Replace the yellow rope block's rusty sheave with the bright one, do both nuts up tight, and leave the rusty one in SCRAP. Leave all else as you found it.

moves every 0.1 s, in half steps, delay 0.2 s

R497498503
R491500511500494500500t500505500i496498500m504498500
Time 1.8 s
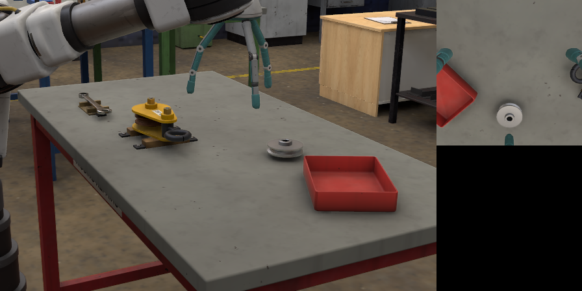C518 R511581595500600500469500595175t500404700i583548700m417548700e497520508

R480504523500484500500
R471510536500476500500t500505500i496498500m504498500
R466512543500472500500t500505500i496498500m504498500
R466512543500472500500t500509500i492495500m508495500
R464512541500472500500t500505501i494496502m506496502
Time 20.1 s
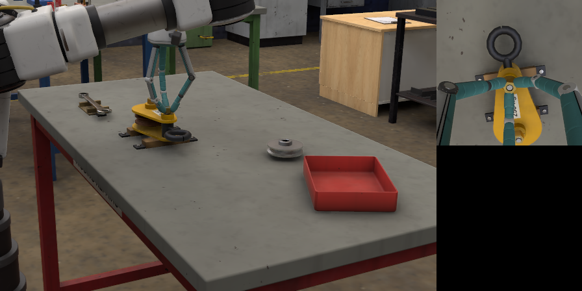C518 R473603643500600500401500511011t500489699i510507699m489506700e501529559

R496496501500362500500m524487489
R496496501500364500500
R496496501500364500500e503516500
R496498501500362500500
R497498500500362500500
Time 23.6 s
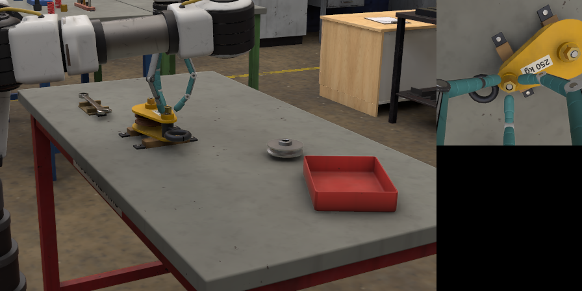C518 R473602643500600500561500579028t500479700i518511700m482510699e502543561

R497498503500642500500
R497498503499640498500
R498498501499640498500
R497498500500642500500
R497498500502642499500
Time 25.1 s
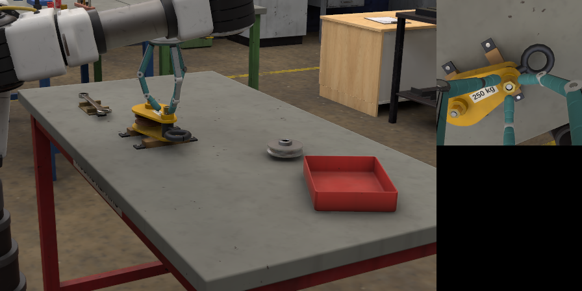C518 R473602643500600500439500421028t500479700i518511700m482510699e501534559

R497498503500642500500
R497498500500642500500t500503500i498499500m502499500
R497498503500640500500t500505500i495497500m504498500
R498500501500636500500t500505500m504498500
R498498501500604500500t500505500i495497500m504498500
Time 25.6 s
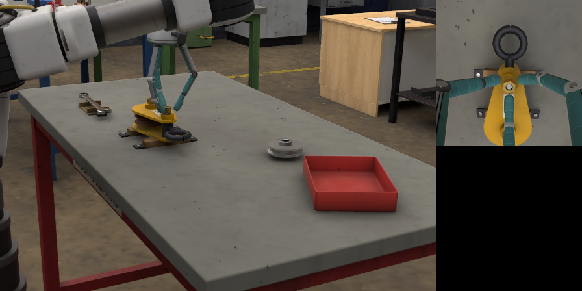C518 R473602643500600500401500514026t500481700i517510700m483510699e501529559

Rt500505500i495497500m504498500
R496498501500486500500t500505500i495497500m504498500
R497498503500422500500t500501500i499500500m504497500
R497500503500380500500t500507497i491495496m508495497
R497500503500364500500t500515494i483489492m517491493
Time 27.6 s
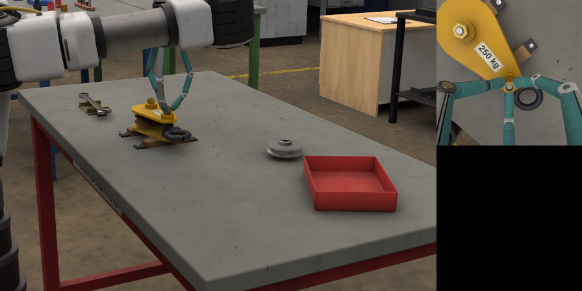C518 R473602643500600500580500440011t500488699i511506699m489506699e502539560

R498498501500358500500t500517494i480486490m521490491
R498498501500358500500t500518493i478485489m522489490
R498496501500360500500t500519493i477485489m523489490
R498496501500360500500
R498496501500358500500t500516494i481488491m519491492
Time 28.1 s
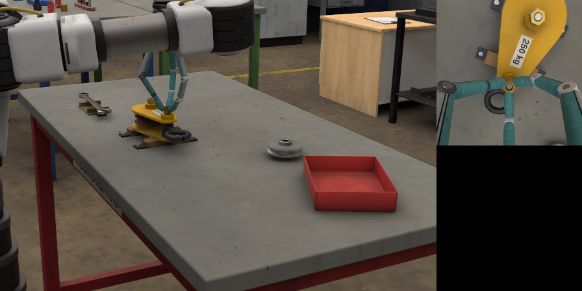C518 R473602643500600500592500540011t500488699i511506699m490506699e502542560

R496498501500358500500t500506498i492495497m507496497
R496498501500364500500t500499500i500501500m499500500
R496498501500400500500t500499500i501500500
Rt500498500i502500500m499501500
R498498501499480498500t500498500i502500500m499501500
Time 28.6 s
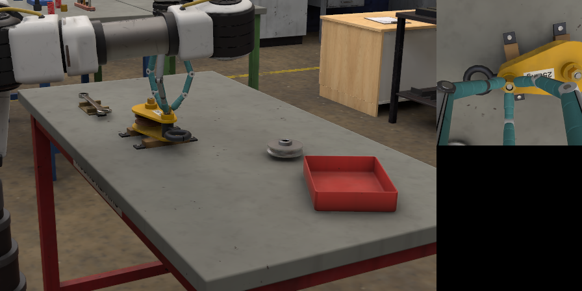C518 R473602643500600500514500599014t500487699i512507700m488506699e502544561

Rt500495500i505502500m497503500
Rt500495500i505503500m496503500
Ri503502500
R496498501500518500500
R496498501500560500500
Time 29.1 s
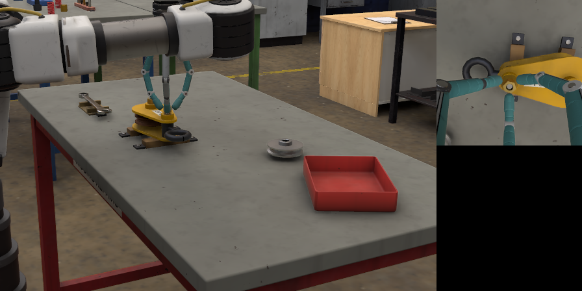C518 R473602643500600500499500600026t500481699i517510700m484509699e502544561

R497498503500602500500t500499500e500490497
R498498501500630500500
R498498501500638500500
R497498500500640500500
R497498500502642499500
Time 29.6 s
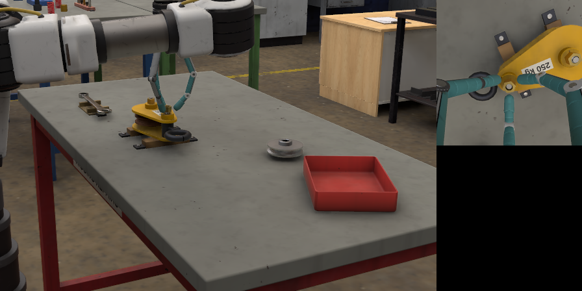C518 R473602643500600500554500584028t500479699i518510700m483510699e502542561

R498498501502642499500
R498498501500642500500
R498498501500642500500
R496500501500642500500
R496498501500642500500
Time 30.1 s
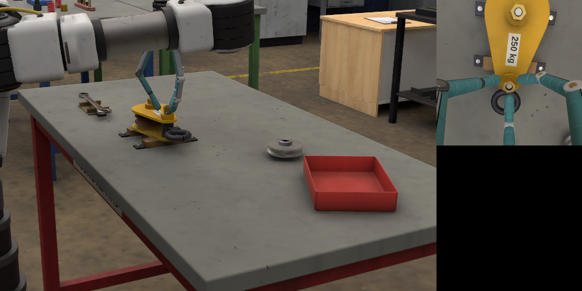C518 R473602643500600500600500495028t500479699i518510700m483510699e502541560

R496498501500640500500
R498498501500640500500e499484496
R498498501500642500500
R498498501499642498500
R498498501500642500500
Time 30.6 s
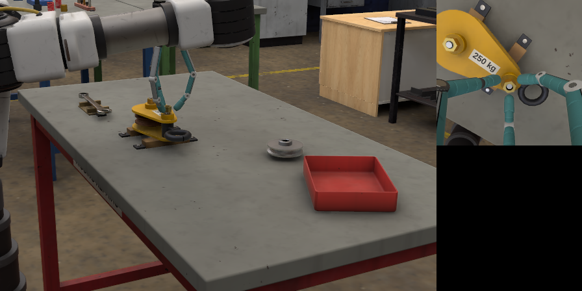C518 R473602643500600500546500411028t500479699i518510700m483510699e502538560

R497498503500642500500
R497498500500642500500
R497498500500640500500
R497498500499640498500
R497500503500642500500e496478498
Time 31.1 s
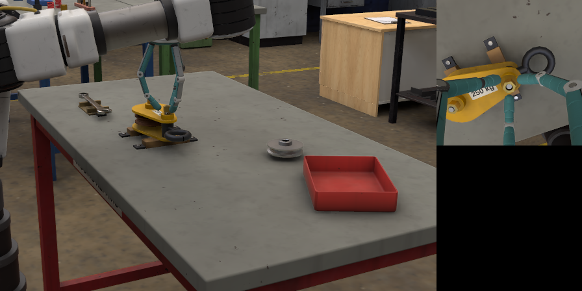C518 R473602643500600500446500416028t500479699i518510700m483510699e502535559

R497498503500642500500
R497498503500642500500
R497498500500642500500t500503500i495498500m504498500
R497498500500642500500t500504500
R497500500500626500500i495497500m504498500
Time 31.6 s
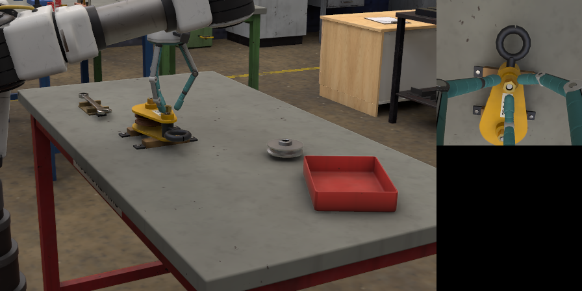C518 R473602643500600500400500505027t500479699i518510700m483510699e501530559

R498498501500588500500t500504500i495497499m504498500
R497498503500530500500t500504500i495497500m504498500
R497498503500462500500t500504500i499500500m504497500
R498498501500408500500t500504501m499500500
R498498501500380500500t500505498i491495496m507496497
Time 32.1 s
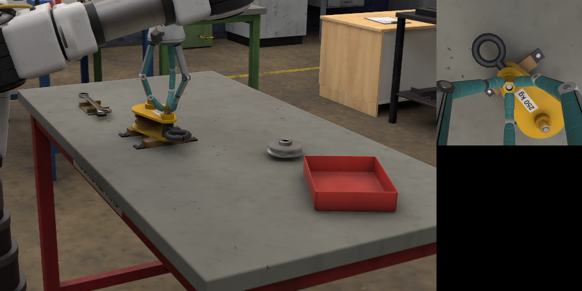C518 R473602643500600500424500565015t500486699i512506700m488507700e500526558

R498498501500370500500t500511496i483489493m516493494
R497498503499368498500t500512495i481487492m520491492
R496498501499366498500t500512495i482487492
R496498501500366500500
R497498500500366500500
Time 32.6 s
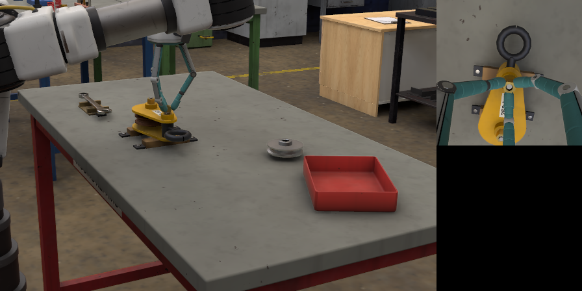C518 R473602643500600500402500482012t500488699i510507699m489506699e501531559

R498498501500366500500m518492493
R498498501500366500500e501510502
R498498501500368500500
R497498500500368500500t500513495i481488491m519492492
R498498501500368500500
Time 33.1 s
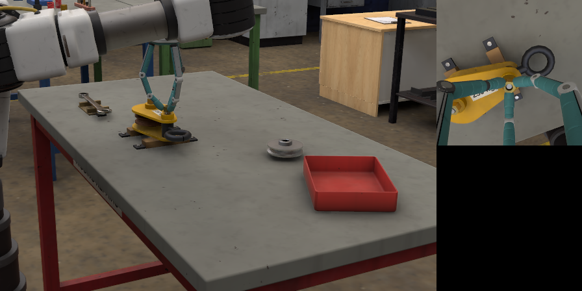C518 R473602643500600500461500408012t500487698i511506699m489506699e501535559

R498498501500366500500
R498496501500366500500t500513496
R497496500500366500500
R497498500500366500500
R496498501500366500500
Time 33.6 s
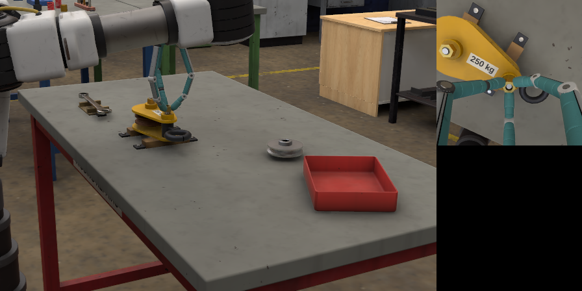C518 R473602643500600500555500417012t500487698i511506699m489506699e502537560

R497498503500366500500
R497496503500366500500
R498496501500368500500t500514495i479488491m519491492
R498498501500368500500
R497498500500366500500t500515495i478488491m521491492
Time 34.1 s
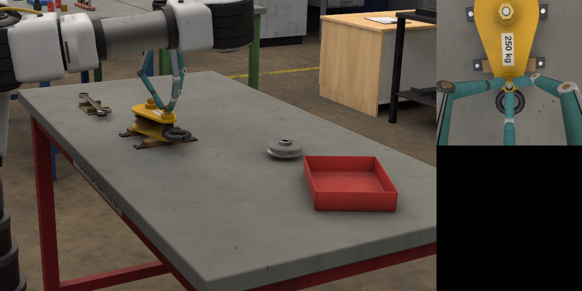C518 R473602643500600500600500500012t500487698i511505699m490506699e502540560

R496498501500366500500i478488490
R496496501500366500500t500516494i476487489m522490491
R497498503498366501500m522489490
R498498501498366501500
R498498501500384500500t500517494i475485488m524488489
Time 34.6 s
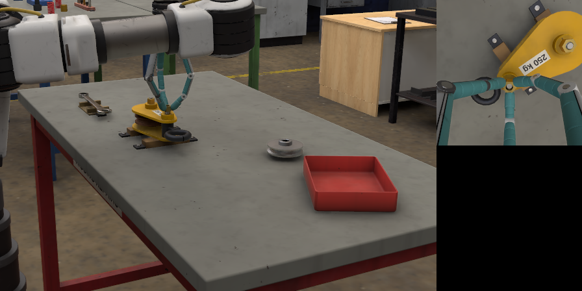C518 R473602643500600500555499583011t500488698i511506699m490507699e502543560

R498498501500424500500t500516494i474486488
Ri474487488
Ri473488488m522486490
R496498501
hold
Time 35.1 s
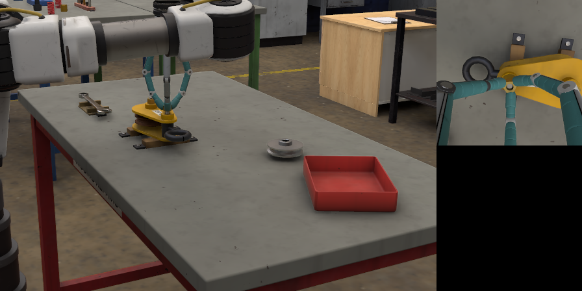C518 R473602643500600500495500600011t500488698i512505699m491508699e502544561

Rt500515495i475489489m521487491
R497492503t500513496i477490491m518488492
R497484503t500511496i479491491m517489493
R498474501500502500500i480492492m516490493
R498466501499508498500t500510497i481492493m515491494
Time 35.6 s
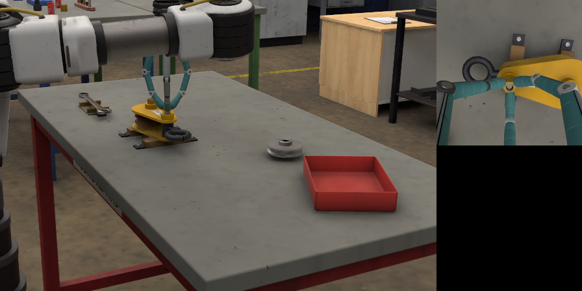C518 R473601643500600500495500600011t500488698i511506700m490507699e502544561

R506466510499534498500i482492493
R515472524500568500500t500509497m514492494
R526484536500592500500i483493493
R533496541502604499500
R532506543502606499500
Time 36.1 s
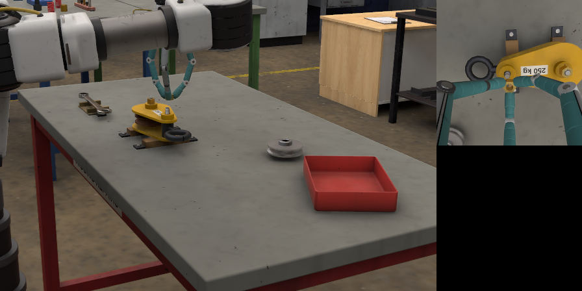C518 R474595645500600500520500598012t500488698i511506700m490507699e502540562

R532512543502606499500m513493495
R532516543500606500500t501508498e491496523
R533520541500606500500
R530524540499606498500
R530526538500606497500
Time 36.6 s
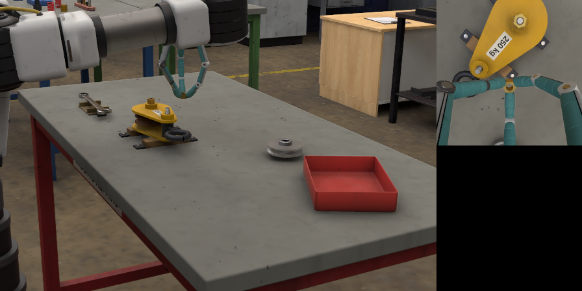C518 R482597654500600500583500555012t500487699i511506700m490507699e500539568

R528528539500606497500
R529530536502606499500
R526534536502606499500
R526538533502608499500
R522540531502608499500
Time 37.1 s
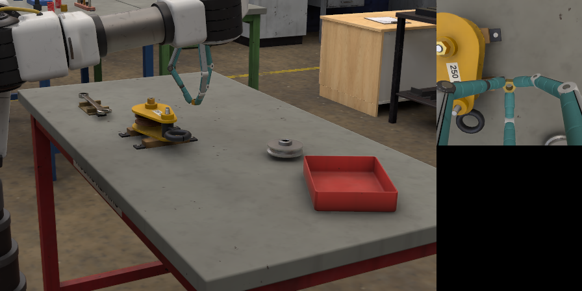C518 R489603662500600499598500480012t500487699i511506699m490507699e497540574

R519544525500606500500
R517546522500606500500
R511548519502606499500
R507548515500596497500
R505544509500582497500
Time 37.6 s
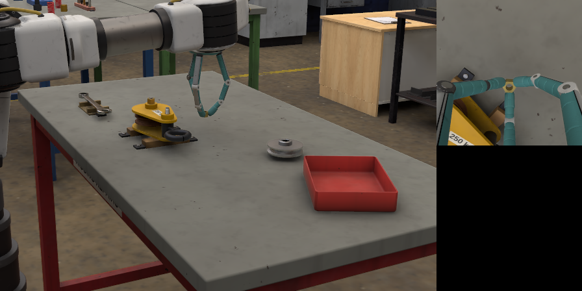C518 R494613668499600500554500416012t500487699i511506699m490507699e495544579

R501534504502556499500
R498526501500532500500t501508497i486494495m511494496
R497516500t500503499i494498498m505498498
R498510501t500499500i501500500m499500500
Ri501500500m499500500
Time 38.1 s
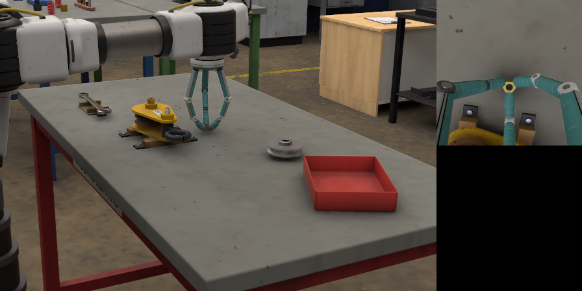C518 R495621670500600500510500400012t500487699i511506700m489507699e495549580

Rt500498500i501501500m499501500
Rt500498500i501501500m498501500
Rt500495500i504503500m496503500
Rt500491501i508505500m492504500
hold
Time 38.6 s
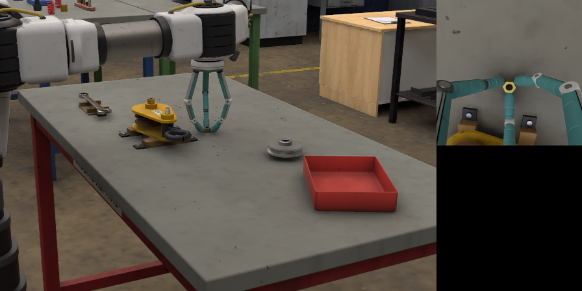C518 R495622670500600500509500400018t500484699i513507700m487508699e495549580

hold
R497484500m498501500
R496470501500506500500
R492450499500528500500
R484438500500554500500
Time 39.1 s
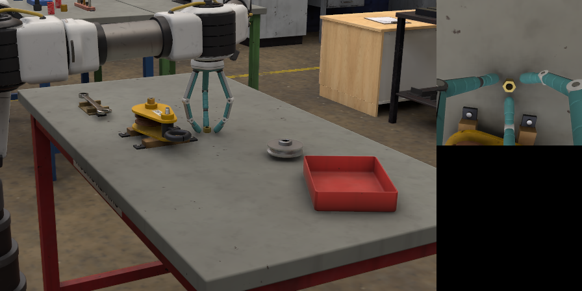C518 R495621670500600500509500400035t500476700i521512700m479512700e495549580

R472430498500576500500
R459428496500588500500
R445434495500594500500
R434442494499596498500
R428450494499596498500
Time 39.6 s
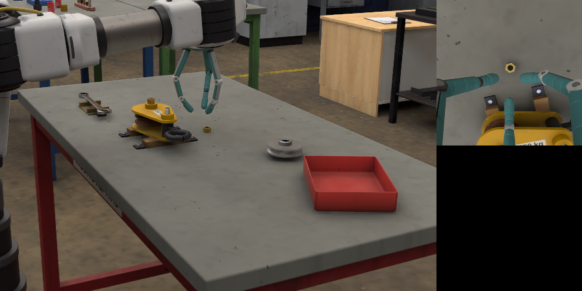C518 R490608669500600500464500407036t500476700i521512700m479512700e495542580

R423456493500596500500
R418464491498596501500
R417470490498596501500i499500500m501499500
R420478493498590501500
R428486494500580500500
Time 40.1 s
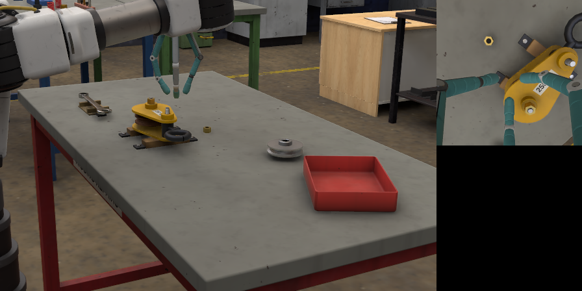C518 R475598667501600500412501453036t500476700i521512700m479512700e493535580

R442494495500566500500
R456502496500550500500
R473504497500532500500
hold
hold
